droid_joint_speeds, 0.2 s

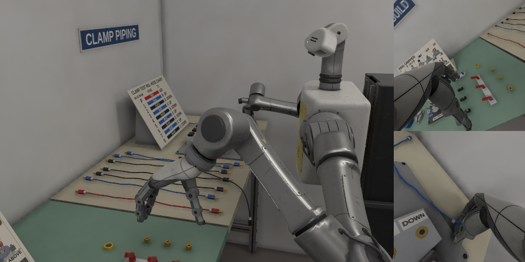R joints -23 63 25 116 33 -89 72, 368 -724 865, 0 0 -100, 36 -93 0, 0, tips 18 38 122, 19 62 124, 7 47 74, -11 44 65. L joints -12 70 47 135 81 -96 27, 403 528 1052, 0 0 -100, -100 0 0, 104, tips 9 10 133, 25 -112 135, 7 -113 135, -11 -113 131. Torso joints 650. Base. Camera 192 1183 1469, 22 -92 -32, -97 -23 -1

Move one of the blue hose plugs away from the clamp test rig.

[-0.01, 0.02, 0.05, 0.03, 0.04, -0.04, -0.01, 1.00, 0.000, 0.000, 0.000, 0.000, 0.000, 0.000, 0.000, 0.000, 0.000, 0.000, 0.000, 0.000, 0.00, 0.00, 0.00, 0.00, 0.00, 0.00, 0.00, 0.00, 0.000, 0.000, 0.000, 0.000, 0.000, 0.000, 0.000, 0.000, 0.000, 0.000, 0.000, 0.000, 0.001, 0.000, 0.000, 0.00]
